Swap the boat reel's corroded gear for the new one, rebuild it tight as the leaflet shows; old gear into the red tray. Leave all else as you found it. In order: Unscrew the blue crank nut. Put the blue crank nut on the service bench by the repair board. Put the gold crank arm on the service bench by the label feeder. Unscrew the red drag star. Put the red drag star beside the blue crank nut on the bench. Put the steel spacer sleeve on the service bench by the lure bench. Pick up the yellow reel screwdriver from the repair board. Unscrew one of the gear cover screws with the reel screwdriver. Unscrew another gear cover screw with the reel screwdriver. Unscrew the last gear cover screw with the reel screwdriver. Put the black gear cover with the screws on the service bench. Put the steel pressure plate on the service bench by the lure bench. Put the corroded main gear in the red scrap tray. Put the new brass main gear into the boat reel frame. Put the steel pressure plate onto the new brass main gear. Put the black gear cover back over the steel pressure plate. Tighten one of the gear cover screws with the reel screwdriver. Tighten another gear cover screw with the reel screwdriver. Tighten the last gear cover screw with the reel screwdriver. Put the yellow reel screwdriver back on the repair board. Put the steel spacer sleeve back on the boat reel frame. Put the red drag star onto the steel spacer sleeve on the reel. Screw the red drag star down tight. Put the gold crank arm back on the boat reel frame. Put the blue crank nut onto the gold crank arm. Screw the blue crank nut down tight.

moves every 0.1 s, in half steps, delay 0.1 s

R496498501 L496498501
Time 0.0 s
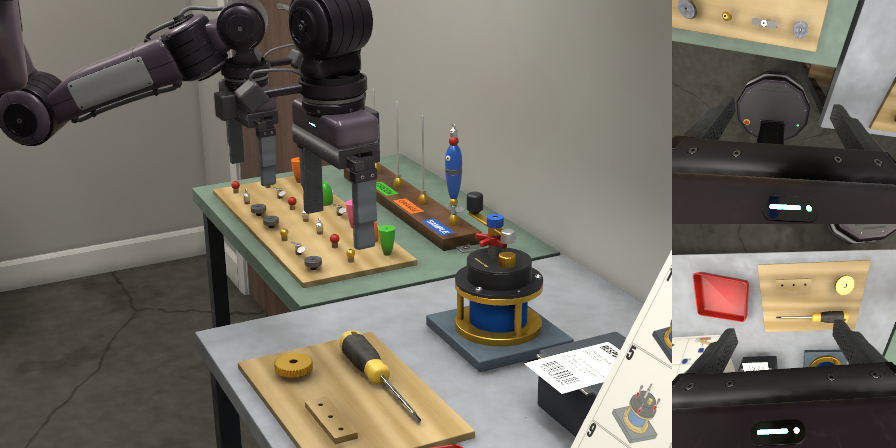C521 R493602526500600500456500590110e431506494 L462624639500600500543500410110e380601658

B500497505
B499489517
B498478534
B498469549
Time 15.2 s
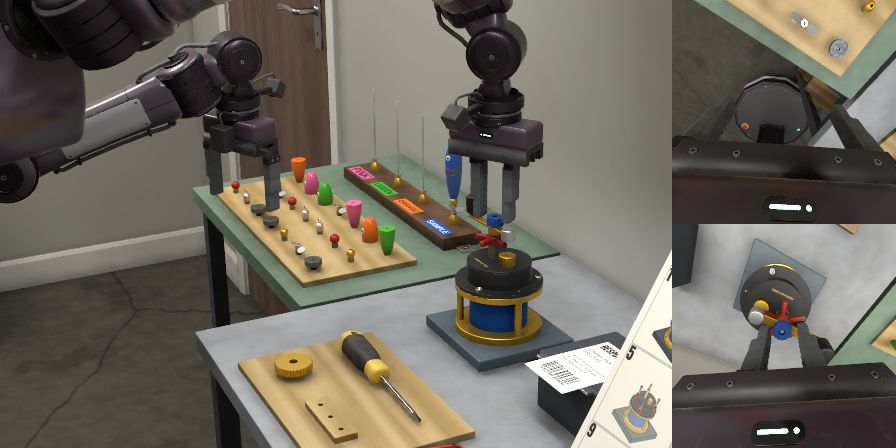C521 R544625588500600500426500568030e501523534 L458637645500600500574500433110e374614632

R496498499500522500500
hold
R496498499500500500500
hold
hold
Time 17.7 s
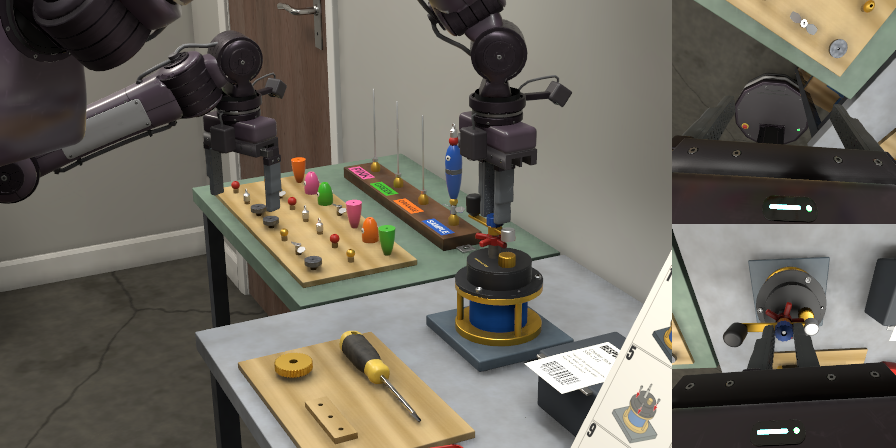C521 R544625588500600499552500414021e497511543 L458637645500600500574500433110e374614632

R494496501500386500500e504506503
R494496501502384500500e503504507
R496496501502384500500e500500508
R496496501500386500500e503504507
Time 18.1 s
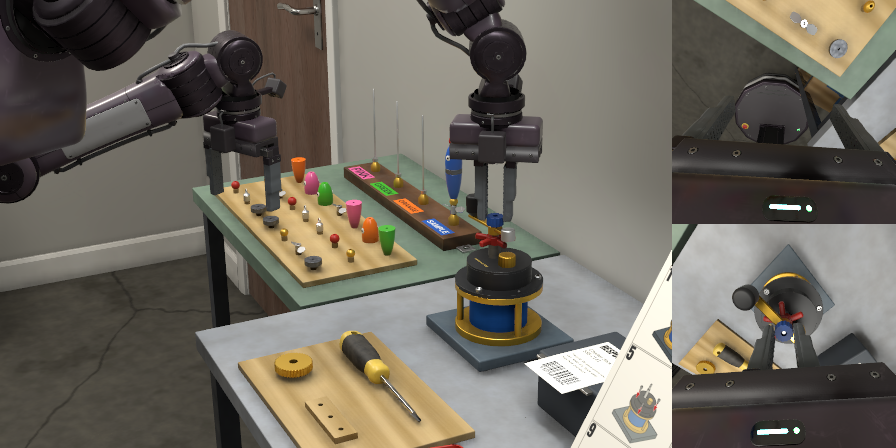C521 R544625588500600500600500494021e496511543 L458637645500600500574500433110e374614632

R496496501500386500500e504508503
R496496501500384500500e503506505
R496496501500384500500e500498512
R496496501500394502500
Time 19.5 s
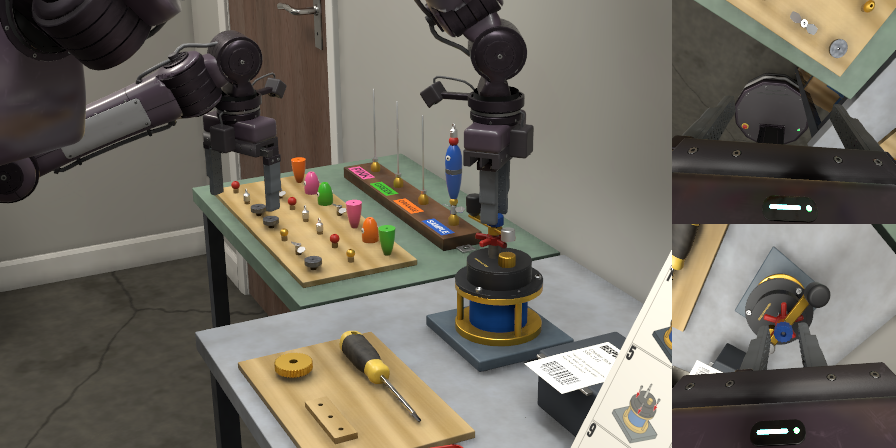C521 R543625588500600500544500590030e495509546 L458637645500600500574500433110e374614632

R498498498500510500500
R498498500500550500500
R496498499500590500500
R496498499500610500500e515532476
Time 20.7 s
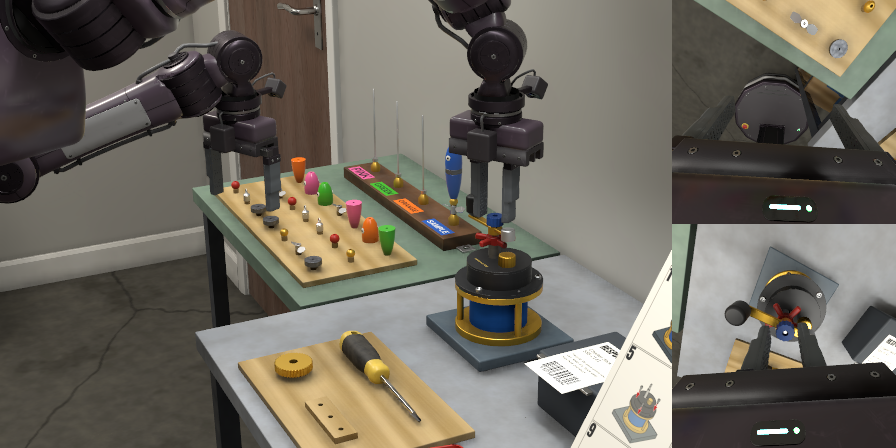C521 R543625588500600500572500431030e500521535 L458637645500600500574500433110e374614632

R496498499498612500500
R498496502498612500500e500500508
R498498500500614500500
R496496499500614500500e501500506
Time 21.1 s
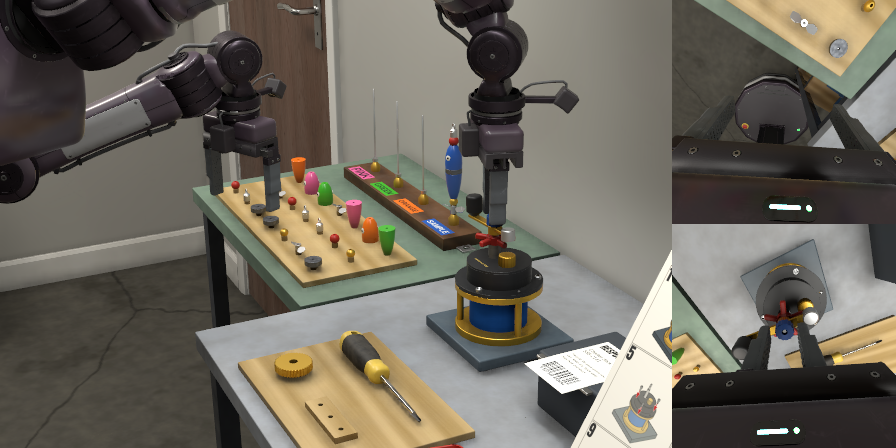C521 R543625588499600500484500401030e501523534 L458637645500600500574500433110e374614632

R496498497500614500500e500496508
R498498502500614498500
R496498499498614500500e500500508
R496498499500612500500
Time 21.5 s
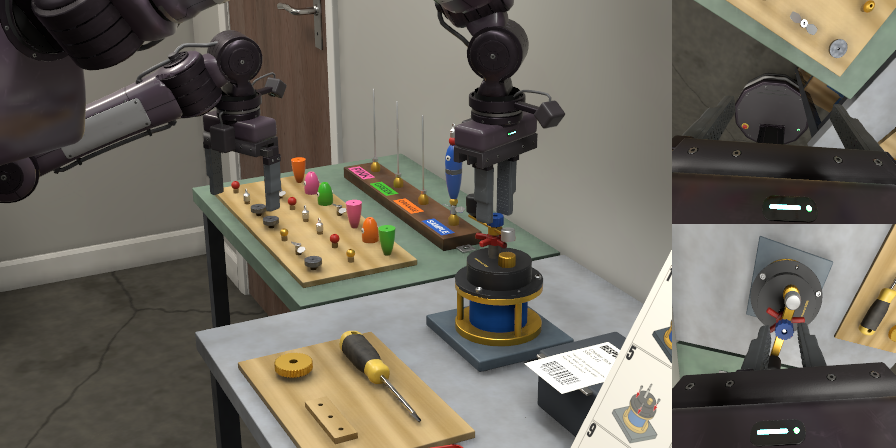C521 R543625588500600500414500448030e501523534 L458637645500600500574500433110e374614632

R496496501500612500500e501500506
R496498497500614500500
R498496500500614500500e502500511
R496498499500614500500e500498508
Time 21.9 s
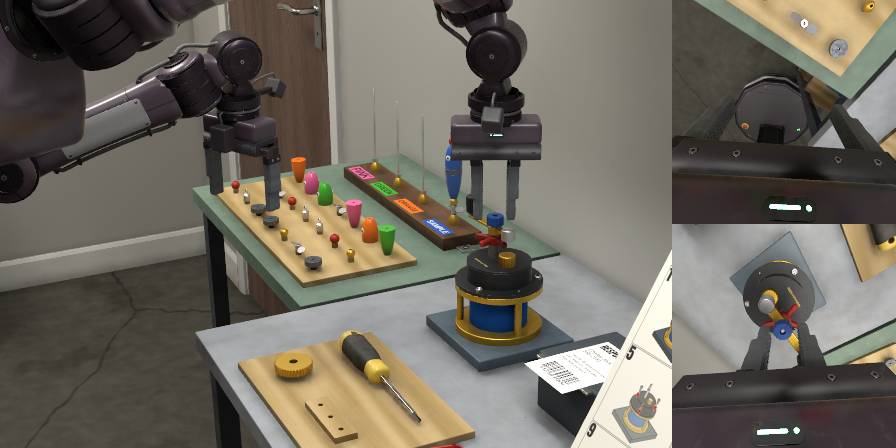C521 R543625588500600500405500531030e501523534 L458637645500600500574500433110e374614632

R496498501500606500470e500498508
R496498499500566500500
R498498500500524500500
R496498499
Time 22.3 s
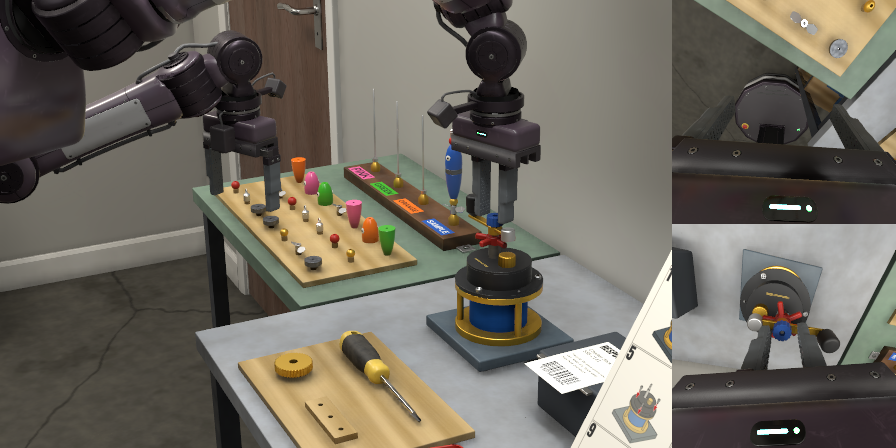C521 R543625588500600500439500580025e501523534 L458637645500600500574500433110e374614632

hold
hold
R494498501500490500500
R494498501500450500500
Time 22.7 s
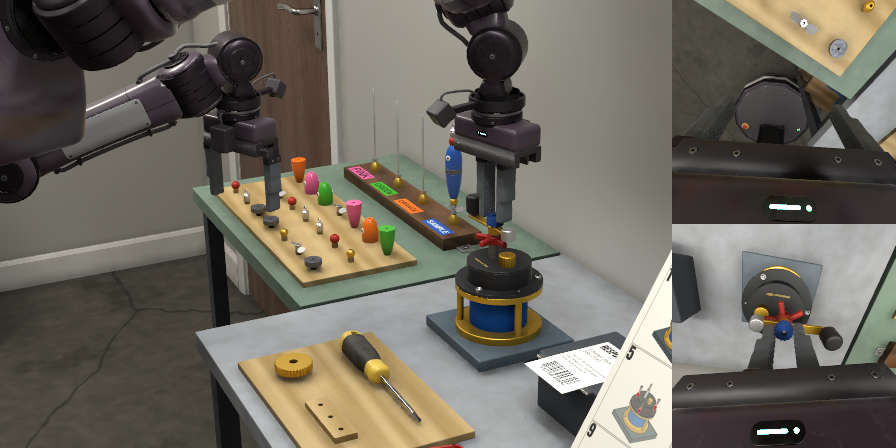C521 R544625588500600500439500579021e501523534 L458637645500600500574500433110e374614632

R494498501500408500500
R494498501500390500500
R494498501500384500500
R494498501500384500500
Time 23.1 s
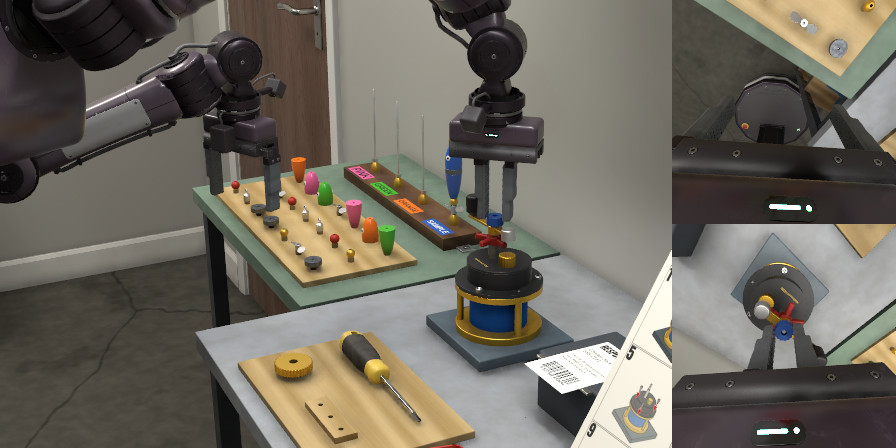C521 R544625588500600500401500516021e500519537 L458637645500600500574500433110e374614632

R494498501500384500500
R496498501500382500500
R496498501500384500500
R496498501500384500500
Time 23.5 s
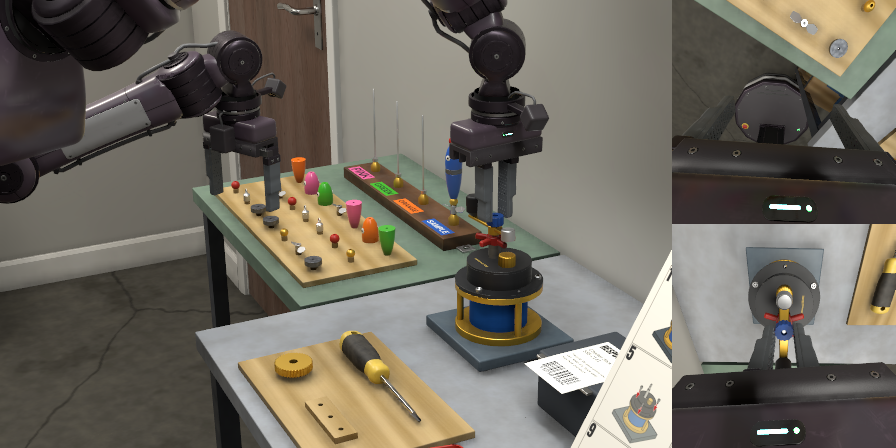C521 R544625588500600500424500435021e498513541 L458637645500600500574500433110e374614632

R496498501500384500500e496490522
R496498501500384500500e500500510
R496498501500386500500e503504507
R496498501500384500500e503504505
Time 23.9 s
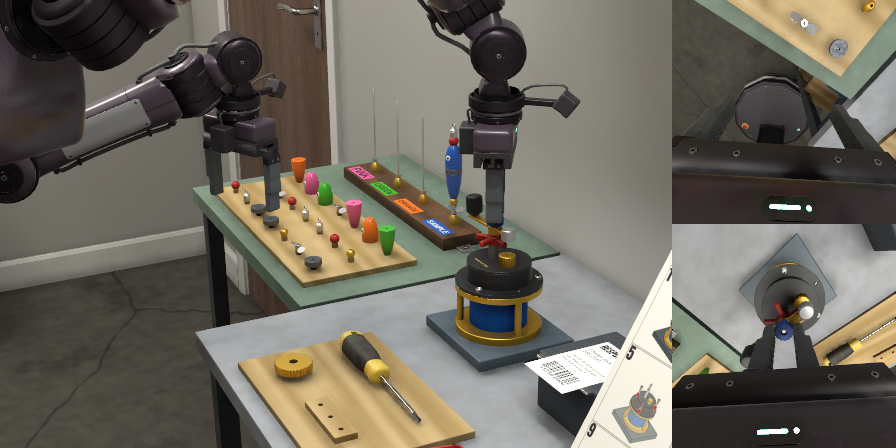C521 R544625588500600500489500401021e497511543 L458637645500600500574500433110e374614632

R496498501500384500500e502504509
R496498501500386500500e500502508
R496498501500386500500e502504502
R495498503500384500500e504508503
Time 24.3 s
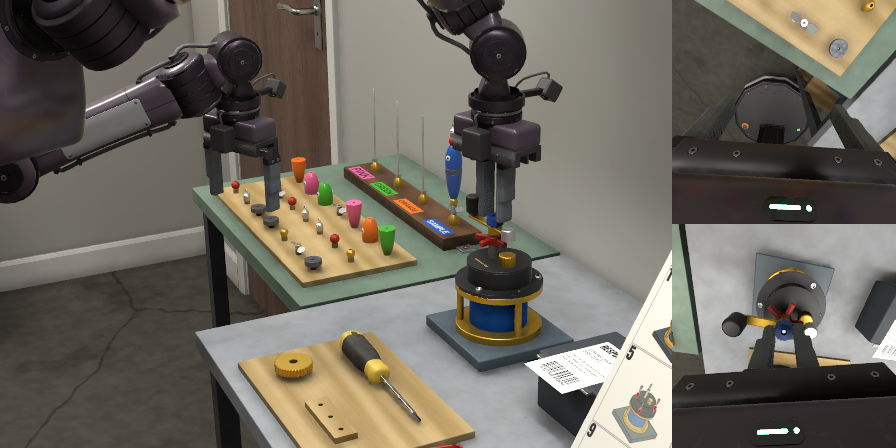C521 R544625588500600499569500427021e497511543 L458637645500600500574500433110e374614632

R495498503500384500500e503504507
R495496503502386500500e501502506
R495496503502386500500e501502506
R495496503500384500500e503504505
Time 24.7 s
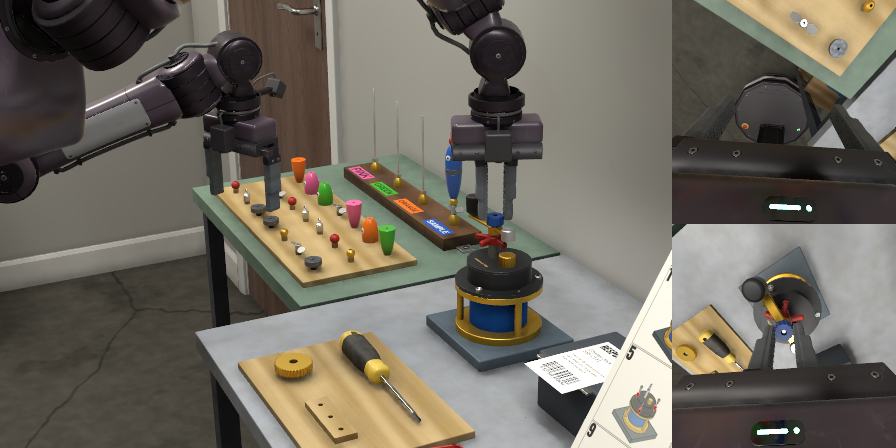C521 R544625588500600500600500505021e497511543 L458637645500600500574500433110e374614632

R495496503500384500500e502502509
R495496503502386502500e500500510
R493496503500394502500
R493496503500432500500
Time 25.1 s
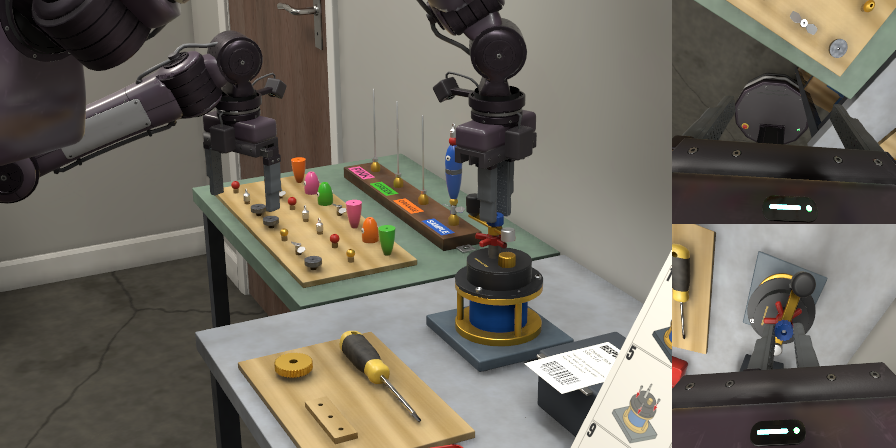C521 R544625588500600500554500584021e496509545 L458637645500600500574500433110e374614632

hold
hold
hold
R496498499500500500500
hold
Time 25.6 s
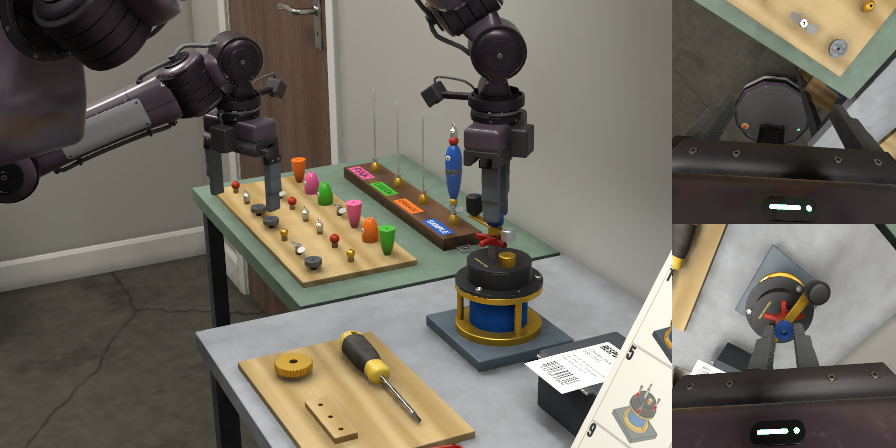C521 R544625588501600500545500589021e495509545 L458637645500600500574500433110e374614632

hold
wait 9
R496498499500500500510
hold
hold
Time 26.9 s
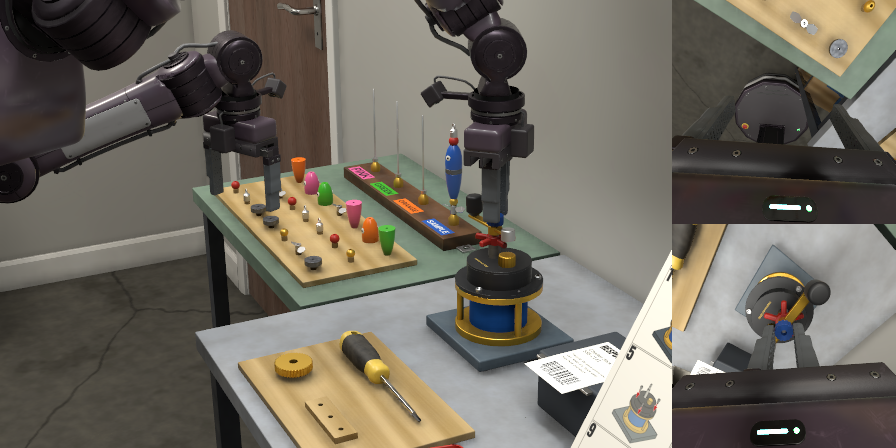C521 R544625588501600500545500589021e495509545 L458637645500600500574500433110e374614632

hold
R498496500500504500500
R498496502500542500500
R496498501500588500500
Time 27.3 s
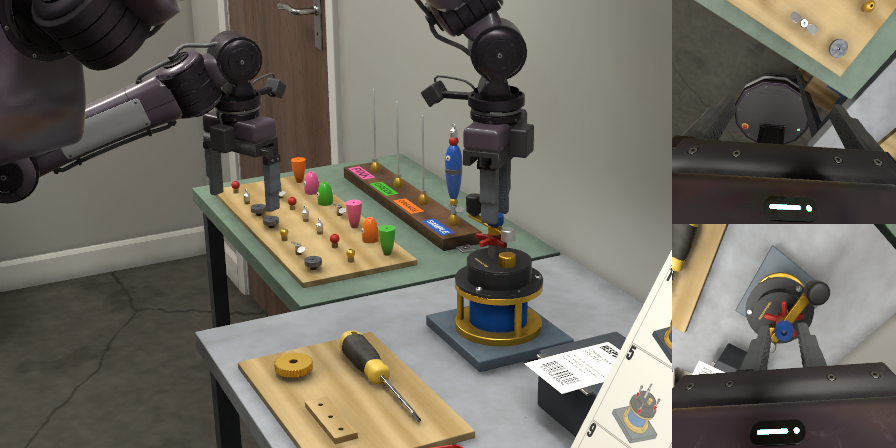C521 R544624588500600500556500583031e496509545 L458637645500600500574500433110e374614632

R496498501500610500500
R496498499500614500500
R496498499500614500500
R498498500500614498500e514532482
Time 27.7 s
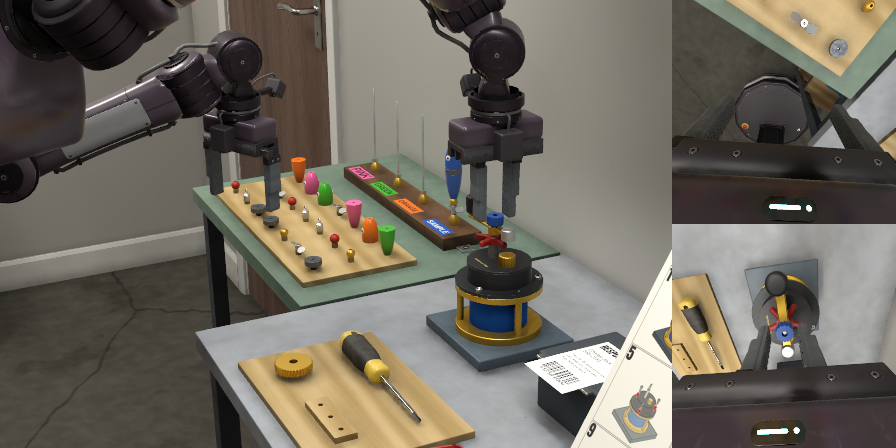C521 R543625588500600500599500512031e498514540 L458637645500600500574500433110e374614632

R496498499500612500500
R496498499500612500500
R496498499500614500500
R498498500500614500500
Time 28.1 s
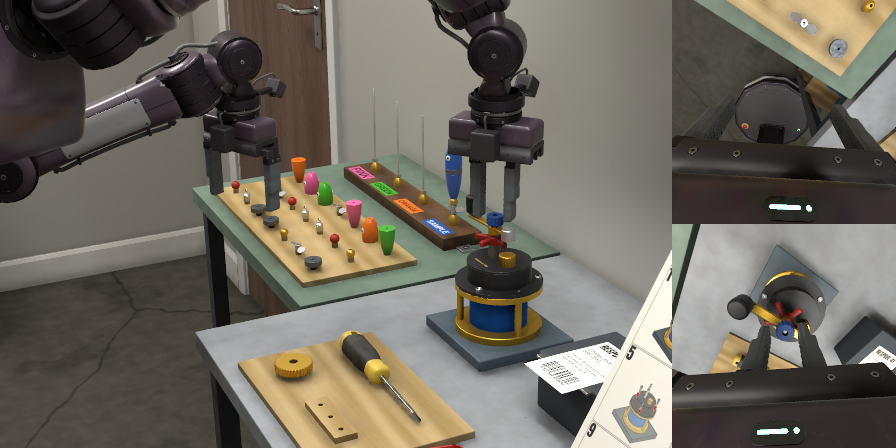C521 R543625588500600500581500441031e500519537 L458637645500600500574500433110e374614632

R496498499498614500500
R496498499498614500500
R496498499500612500500e501504504
R498498500500612498500
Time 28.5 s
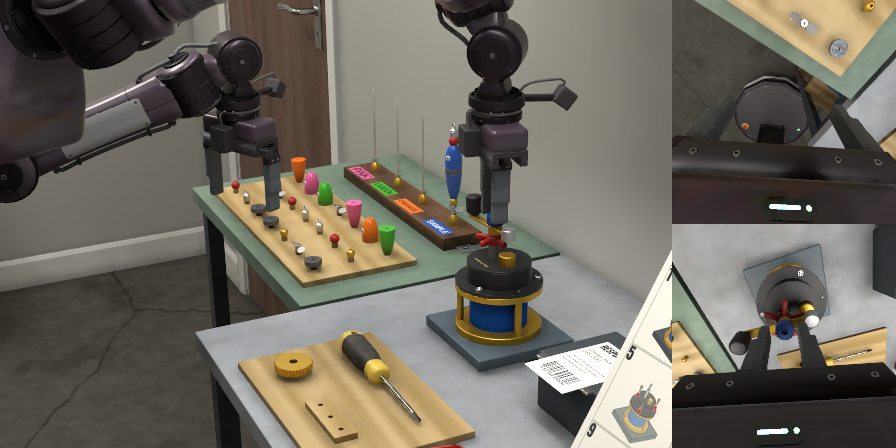C521 R543625588499600500507500400031e501523534 L458637645500600500574500433110e374614632

R498496502500614498500e500498508
R496498499500614500500
R496496501500614500500e502500511
R496500497500614500500e502498513
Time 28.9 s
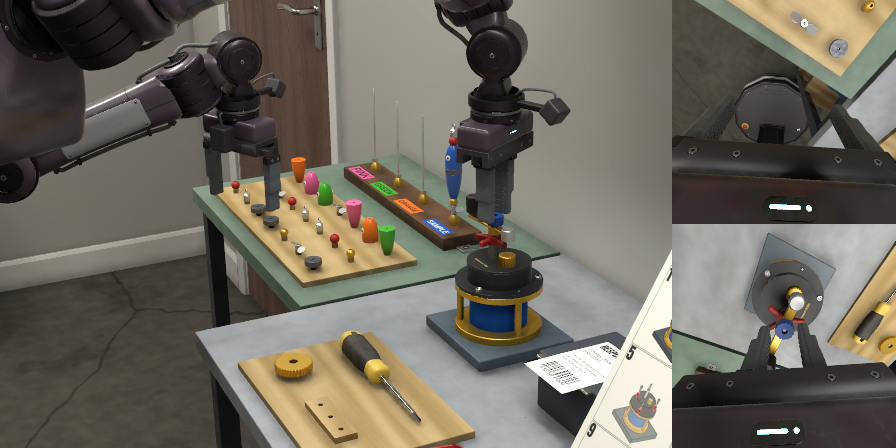C521 R543625588500600500422500438031e501523534 L458637645500600500574500433110e374614632

R498498500500614500500
R496498499500614500500e501502506
R496498499500614500500
R496496499500612500500e502502509
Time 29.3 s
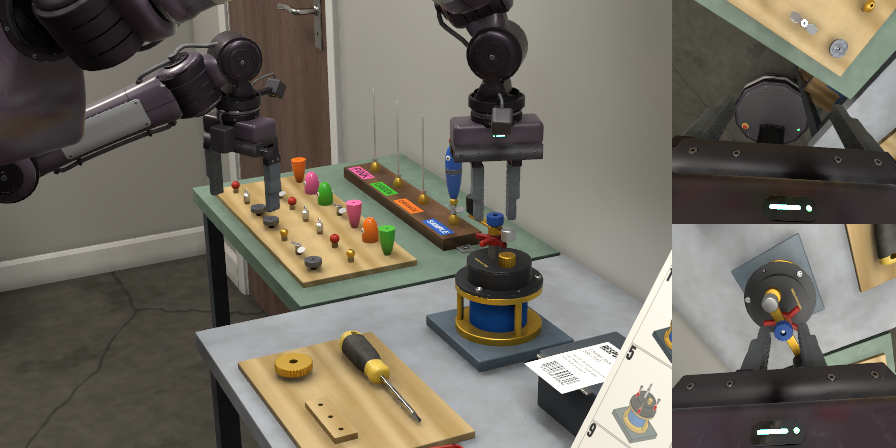C521 R543625588500600500402500519031e501523534 L458637645500600500574500433110e374615632

R496498497500614500500
R496498501500608500469e500498508
R496498499500570500500
R498496500500526500500
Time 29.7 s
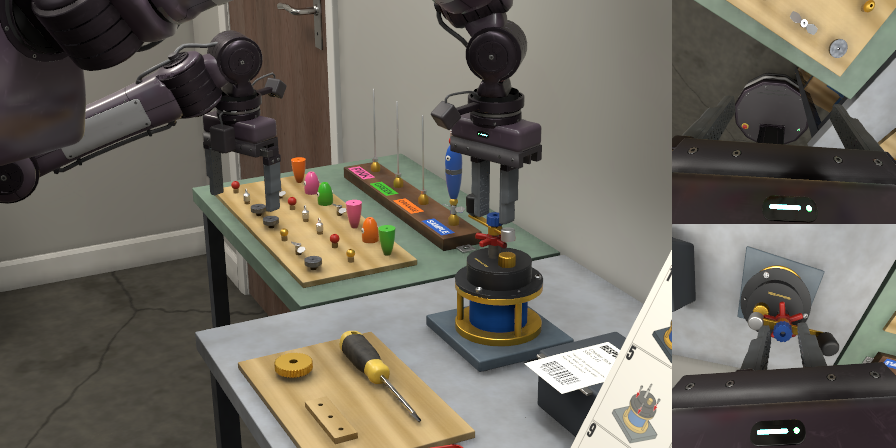C521 R543625588500600500439500579031e501523534 L458637645500600500574500433110e374614632

hold
hold
hold
R496498501500494500500
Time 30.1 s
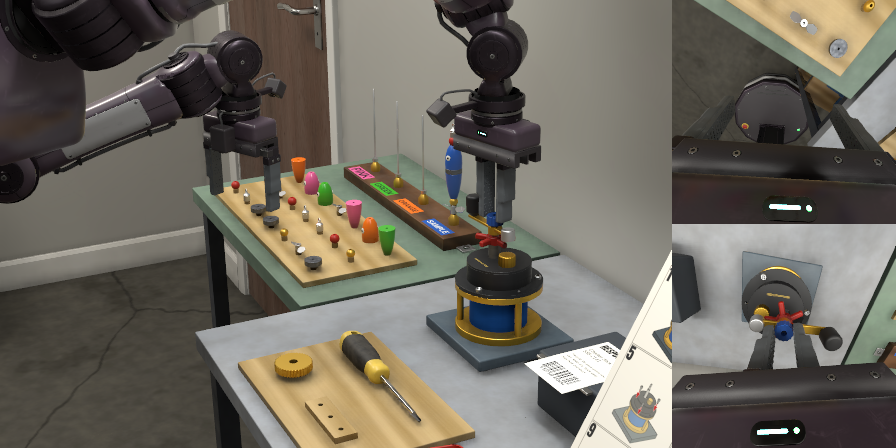C521 R544625588500600500441500581021e501523534 L458637645500600500574500433110e374614632

R496498501500456500500
R496498501502412500500
R496498501502392500500
R496498501500386500500
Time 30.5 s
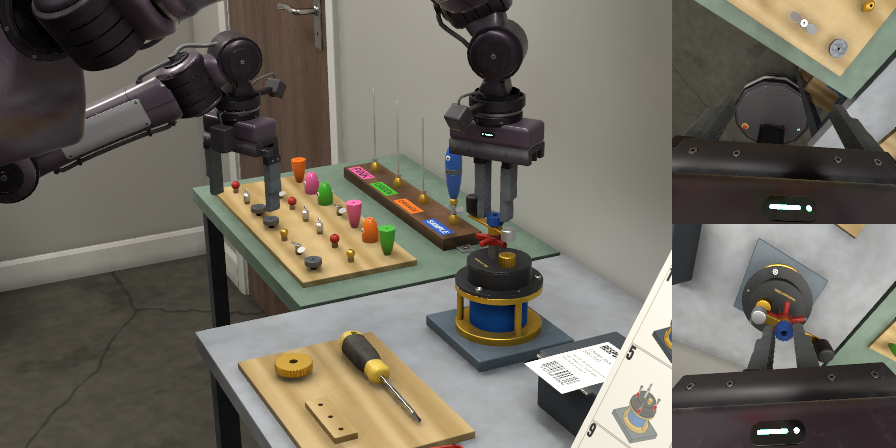C521 R544625588500600500408500539021e500520536 L458637645500600500574500433110e374614632

R496498501500386500500
R496498501500386500500
R496498501500386500500
R496498501500386500500
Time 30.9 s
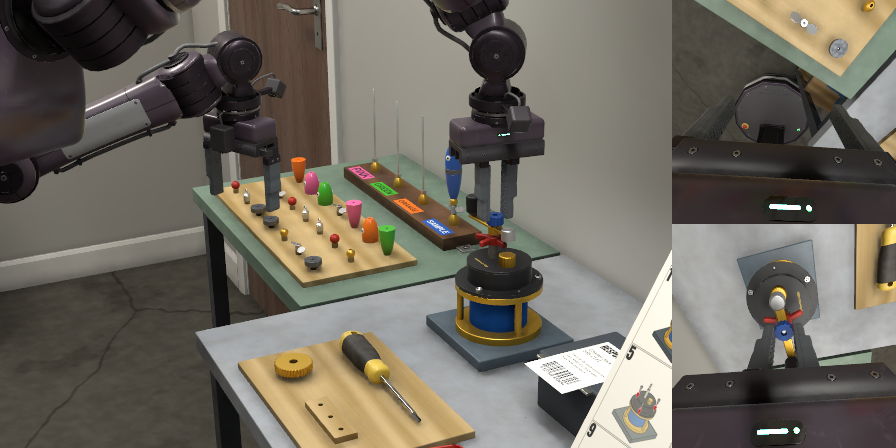C521 R544625588500600500411500455021e498515540 L458637645500600500574500433110e374614632

R496498501500388500500
R496498501500388500500e496490520
R496498501502386500500e500500508
R496498501502386500500e504506503
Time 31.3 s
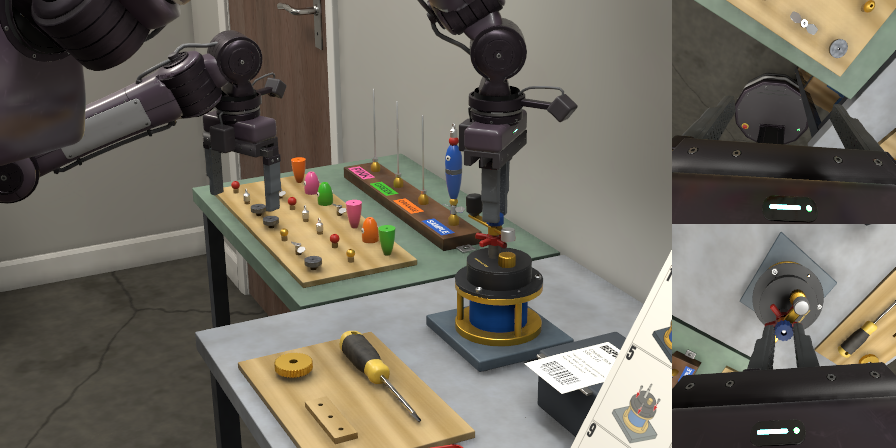C521 R544625588500600500476500403021e497511543 L458637645500600500574500433110e374614632

R496498501500386500500e503504507
R496500501502388500500e501502506
R496500501502388500500e501504504
R496500501500386500500e504508503
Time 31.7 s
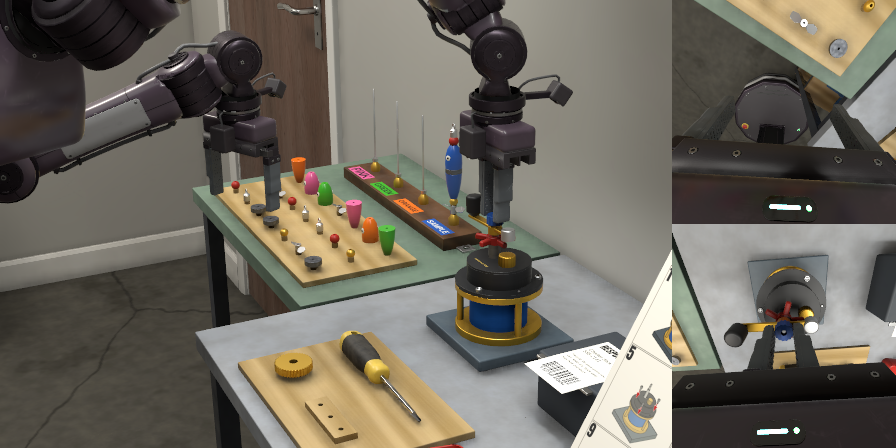C521 R544625588500600500549500413021e497511543 L458637645500600500574500433110e374614632

R496500501500386500500e504506503
R496500501502388500500e504506503
R496500501502388500500e501502506
R496500501500388500500e501502506
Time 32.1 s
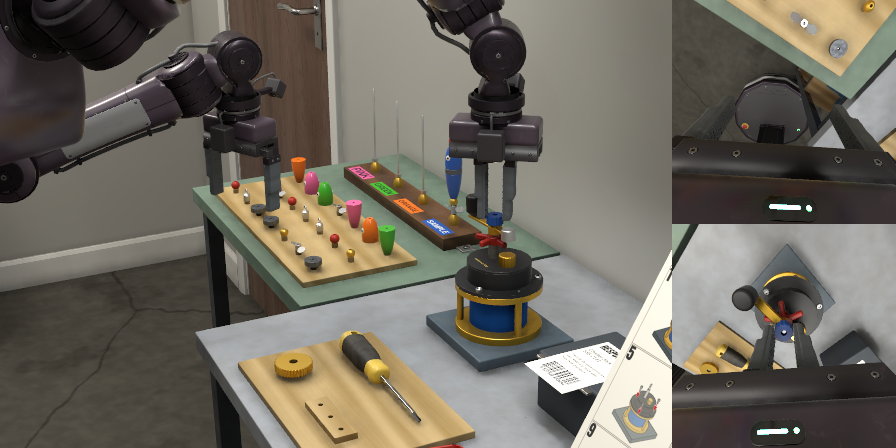C521 R544625588500600500600500490021e496511543 L458637645500600500574500433110e374614632

R496500501500386500500e504506503
R496500501500386502500e504508499
R496500501502386502500
R496498501502392500500e494490519
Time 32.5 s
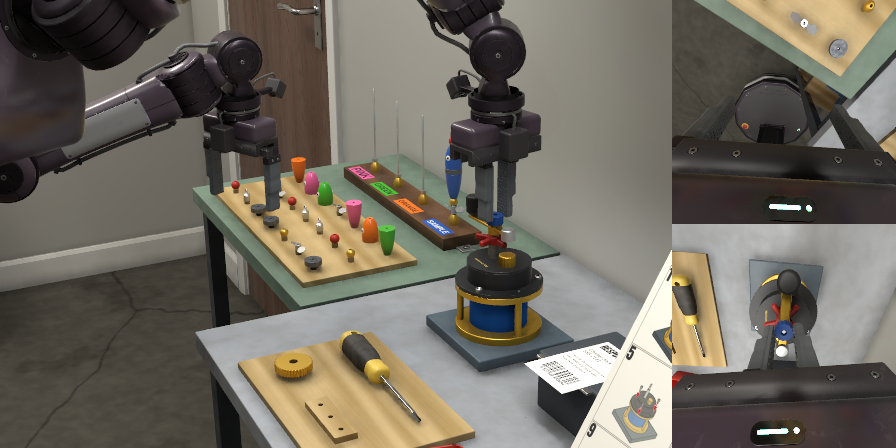C521 R544625588500600499579500561021e497511543 L458637645500600500574500433110e374614632

R494496501500430500500
R496492501
R496492501500496500500
hold
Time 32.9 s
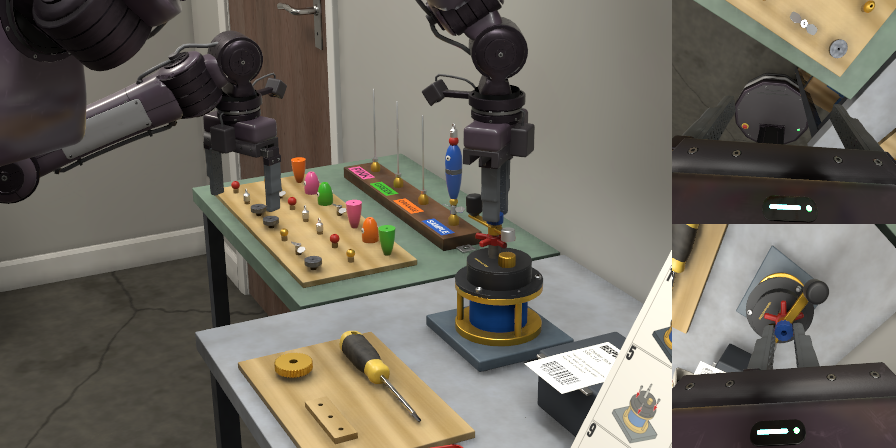C521 R544624588500600500547500588021e495508546 L458637645500600500574500433110e374614632

hold
hold
hold
Re510516490
Re517530477
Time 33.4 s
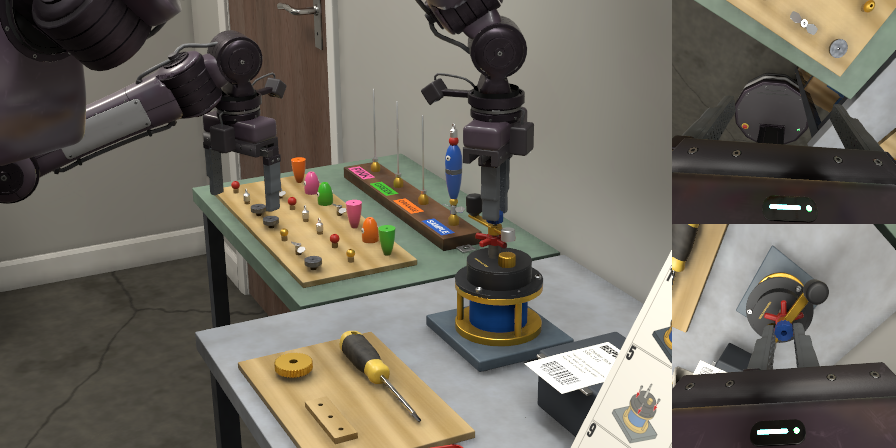C521 R544624588501600500546500589021e496509544 L458637645500600500574500433110e374614632

R496498501e517536475
Re516538479
Re515538476
Re512532482
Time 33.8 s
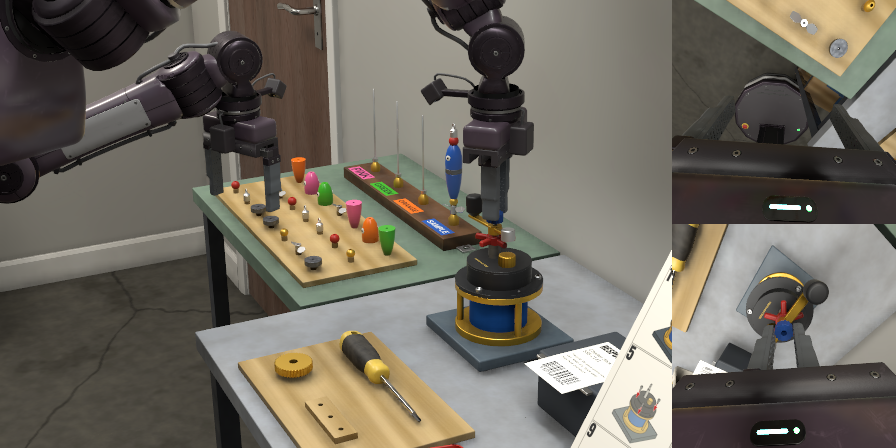C521 R544624588501600499546500589021e498514540 L458637645500600500574500433110e374614632

hold
hold
hold
R496490501
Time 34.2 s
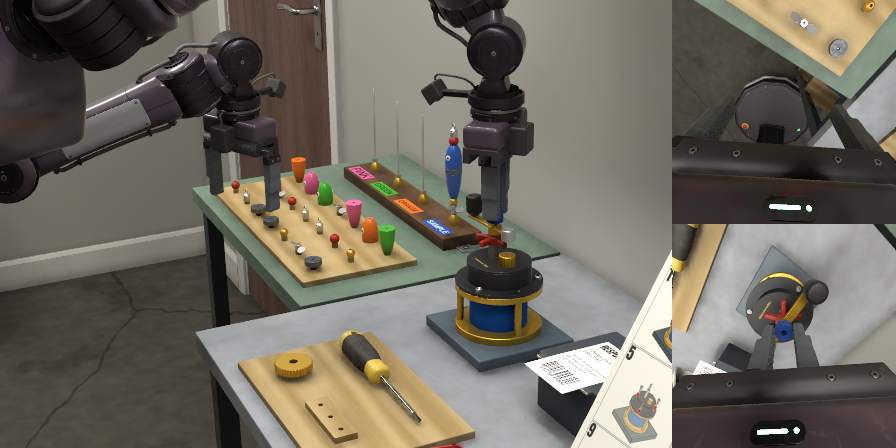C521 R544624588501600500547500588021e499518537 L458637645500600500574500433110e374614632

R496484501
R494480501e496486511
R494476499500502500500e493482507
R488470489500510500500e493486493
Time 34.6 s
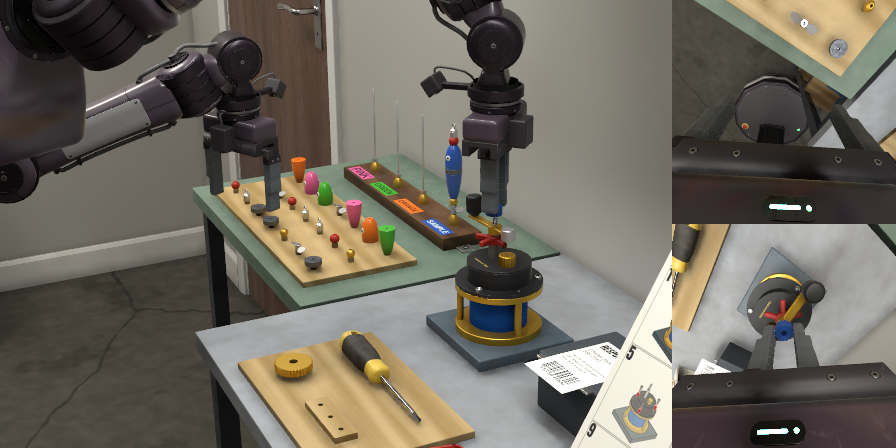C521 R543620588500600500547500588021e498515537 L458637645500600500574500433110e374614632

R477468479500522500500
R456478463500538500500
R438490449500554500500
R430502442500562500500
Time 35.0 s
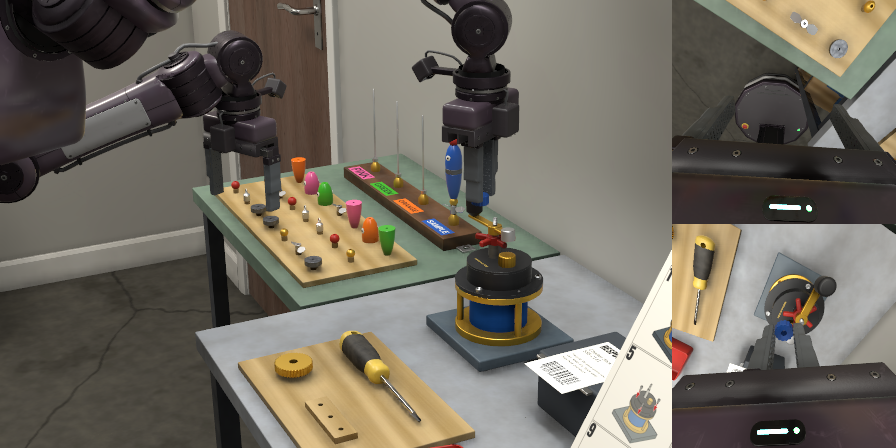C521 R537616582500600500565500576021e496514529 L458637645500600500574500433110e374614632

R428510441500566500500
R429520444498566502500
R431530444498566502500e478538437
R433536446498564500500e471510448
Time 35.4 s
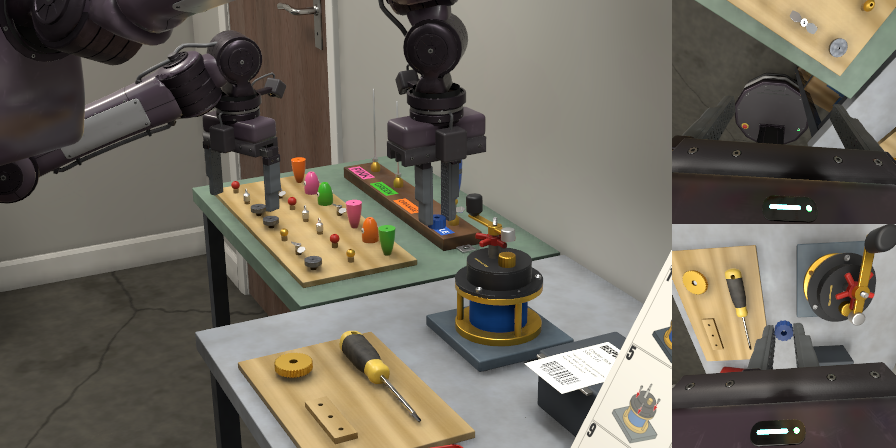C521 R522620570500600500593500536021e492523509 L458637645500600500574500433110e374614632

R432536450500564500500e469488461
R435534449500564500500e469474472
R436534449500560500500
R453526460500546500500
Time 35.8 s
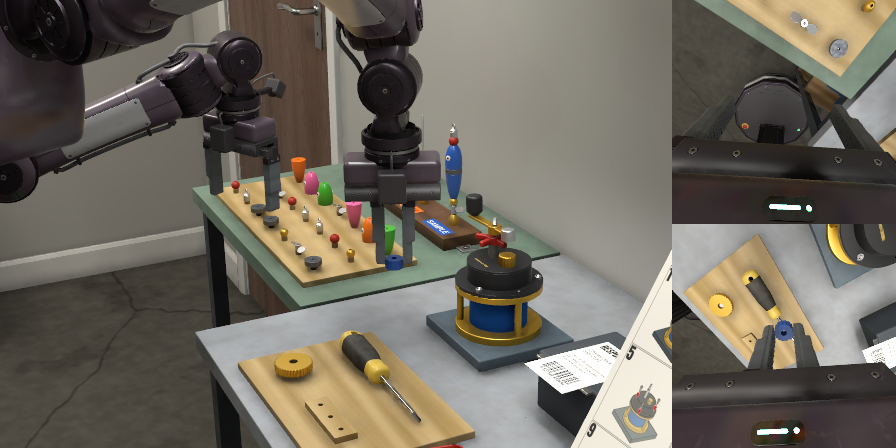C521 R508628559500600500599500488021e485522500 L458637645500600500574500433110e375614632

R468518474500530502500
R484508487500516502500
hold
hold
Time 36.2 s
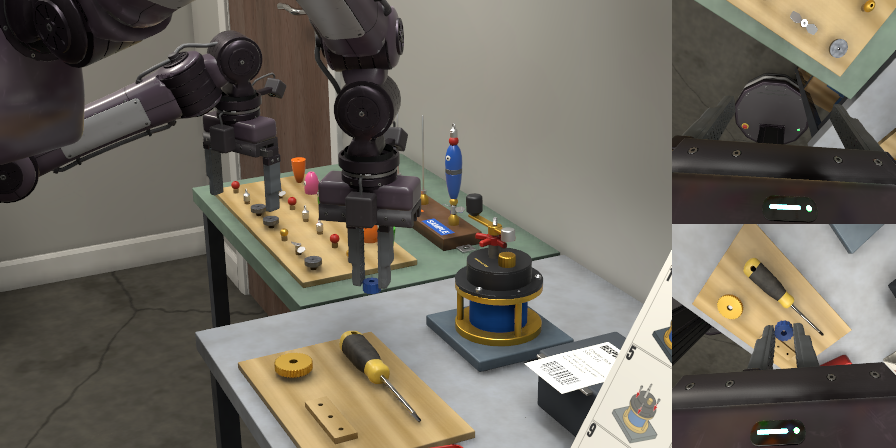C521 R503631554500600500595500469021e482518498 L458637645500600500574500433110e375614632

hold
R496498499
Re500518490
Re499536482
Re500540480
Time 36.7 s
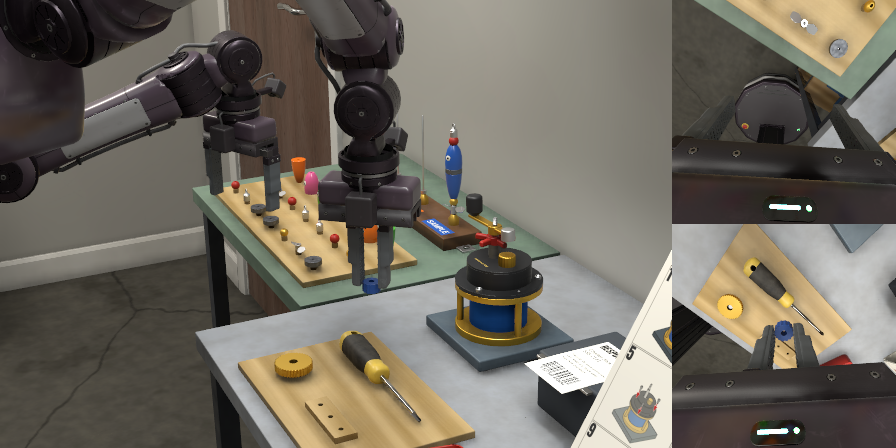C521 R502631554499600500595501469021e481521496 L458637645500600500574500433110e375614632

Re499538482
Re501538486
Re500534488
Re500532490
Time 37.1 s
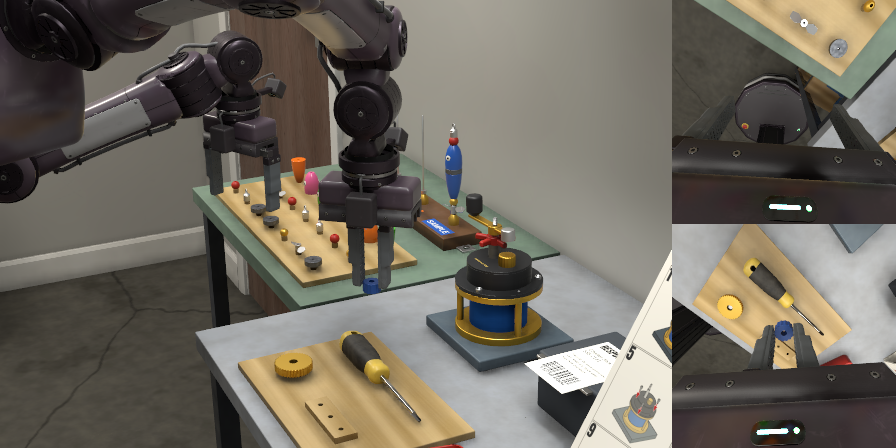C521 R503631554499600500595501469021e480529492 L458637645500600500574500433110e375614632

Re500528492
Re500526492
hold
Re501516496
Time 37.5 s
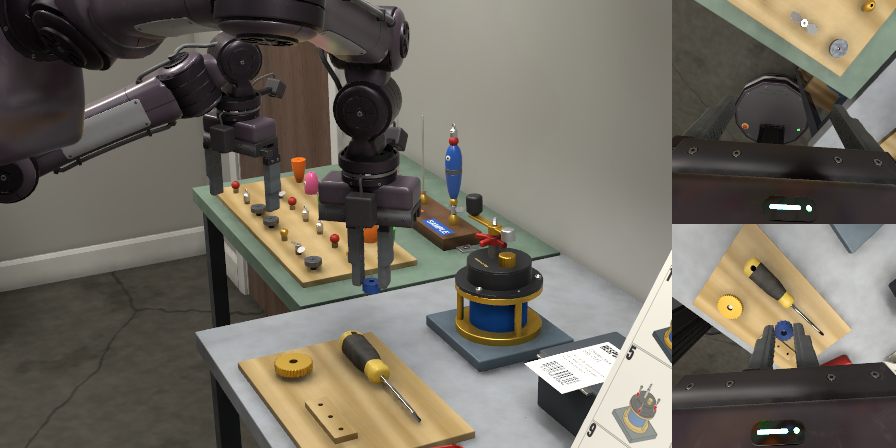C521 R503631554499600500595501469021e480533490 L458637645500600500574500433110e375614632

hold
hold
hold
R493504513
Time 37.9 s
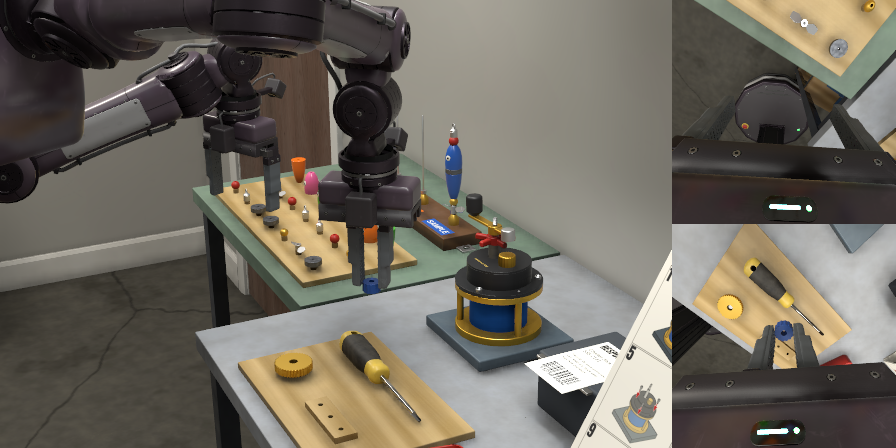C521 R503631554499600500595501469021e480534490 L458637645500600500574500433110e375614632

R486512528
R476524548
R469534567
R464540579
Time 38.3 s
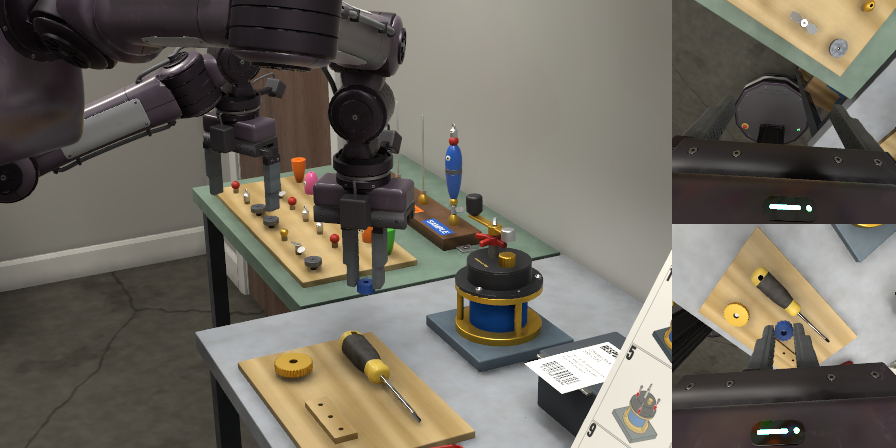C521 R499636562499600500595501469021e487544496 L458637645500600500574500433110e375614632

R464542583
R462542582
R462542582e532572579
R462542580e530550589
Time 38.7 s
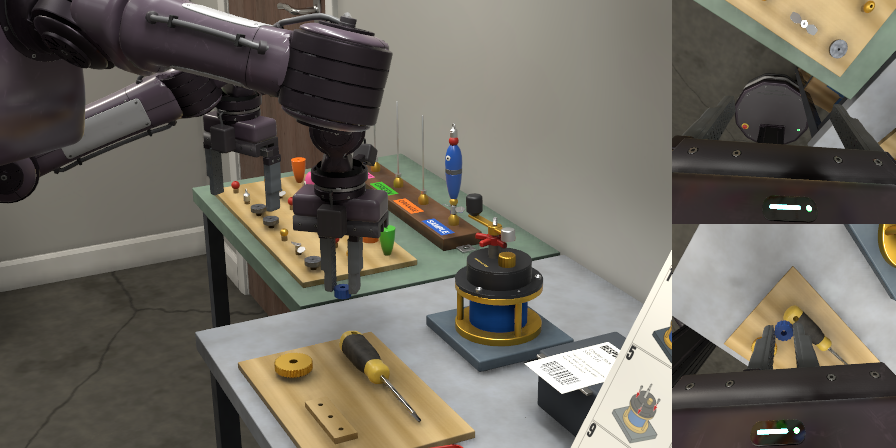C521 R493644578499600500595501469021e494558507 L458637645500600500574500433110e375614632

R465542579e527532593
R471548566500500498500e519524581
R476554548e512516563
R485552526e506510542
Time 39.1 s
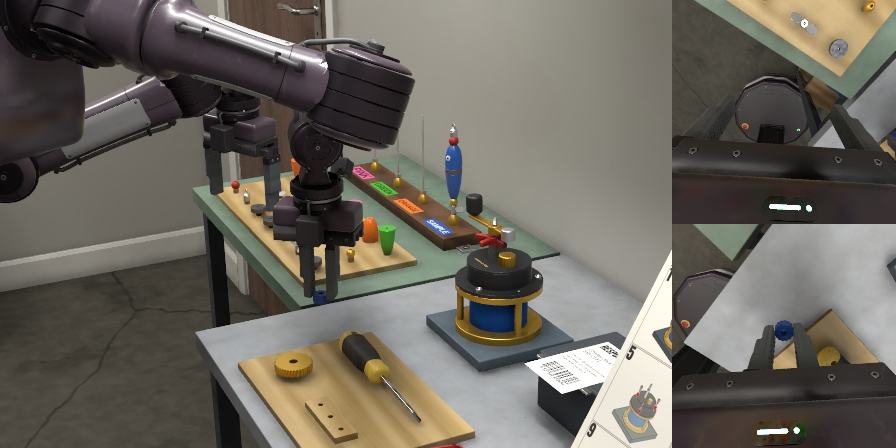C521 R486654595500600499595500469021e499567526 L458637645500600500574500433110e375614632

R494544509e501510518
R498528500
R498512498500500500512
R498502500
